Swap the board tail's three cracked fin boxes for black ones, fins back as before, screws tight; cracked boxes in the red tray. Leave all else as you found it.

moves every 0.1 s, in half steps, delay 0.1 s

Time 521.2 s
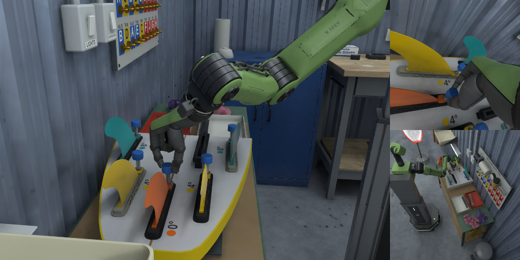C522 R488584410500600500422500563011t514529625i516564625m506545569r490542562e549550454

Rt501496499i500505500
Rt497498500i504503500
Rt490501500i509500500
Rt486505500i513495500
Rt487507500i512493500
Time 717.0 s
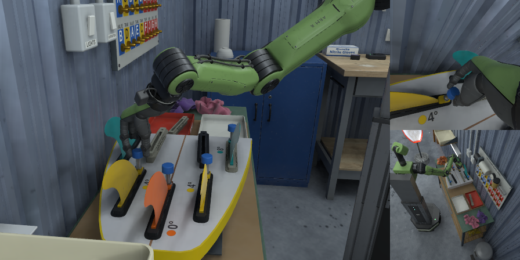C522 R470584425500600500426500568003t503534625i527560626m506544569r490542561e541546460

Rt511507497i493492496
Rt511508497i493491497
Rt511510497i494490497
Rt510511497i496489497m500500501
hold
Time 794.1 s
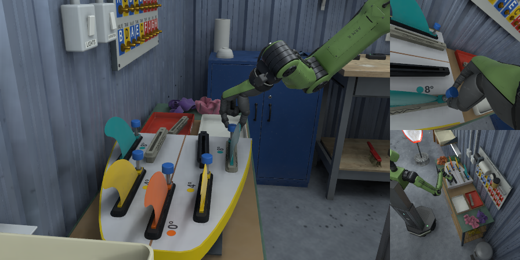C522 R528584470498600503423496564010t514529624i515565625m507544572r490541564e590558511

Rt496512498i504489497
Rt496513498i504488497
Rt497513498i505488497
Rt498514498i503487497
Ri501487497
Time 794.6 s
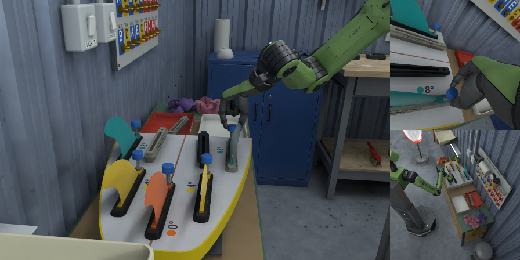C522 R528584470497600503423496564007t506532625i523563625m507544572r490541564e590558510

Rt501513498i499488497
Rt496501500i503499500
Rt495498500i504502500
Rt497496500i503503500
Rt502494500i497506500
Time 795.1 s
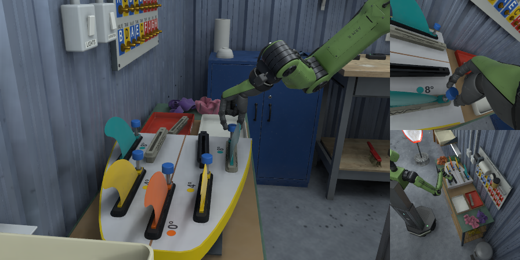C522 R528584470498600503423496564004t499534625i531561626m507544572r490541564e590558511

Rt510492500i491507500
Rt514492500i486507500
Rt512496499i488503499
Rt507502499i493497499
Rt503509498i498491498
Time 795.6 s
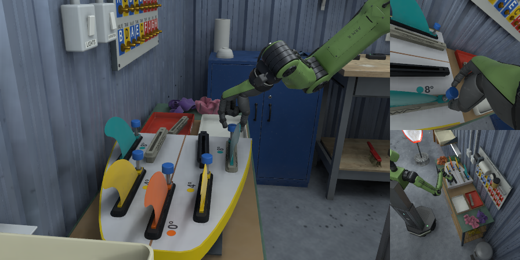C522 R528584470498600503423496564017t512525625i517569625m507544572r490541564e590558511

Rt502512498i501487498
Rt499511498i502489498
Rt498510498
Rt497511498i503490497
Rt497511498i504489497
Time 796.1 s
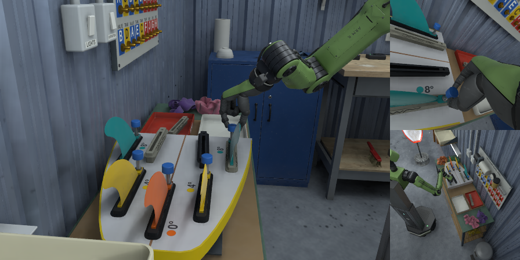C522 R528584470498600503423496564010t513529624i516565625m507544572r490541564e590558511

Rt496512498i505489497
Rt497513498i505488497
Rt498514498i504487497
Rt499514498i502487497
Ri500487497
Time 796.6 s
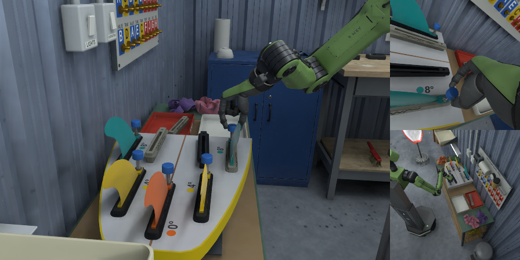C522 R528584470498600503423496564006t505533625i525562625m507544572r490541564e590558510

Rt497501500i502498500
Rt496498500i503501500
Rt496497500i503503499
Rt500495500i500504499
Rt507493500i493507500
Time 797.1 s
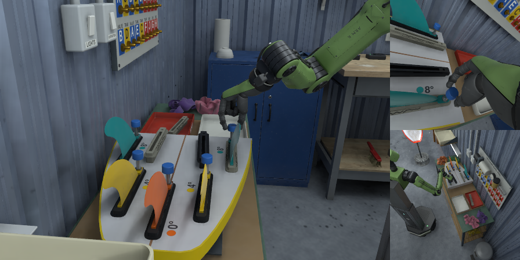C522 R528584470498600503423496564005t498533624i531561625m507544572r490541564e590558511

Rt513492500i487507500
Rt514494500i487505500
Rt509499500i492500500
Rt505507499i497493499
Rt502512498i500488498
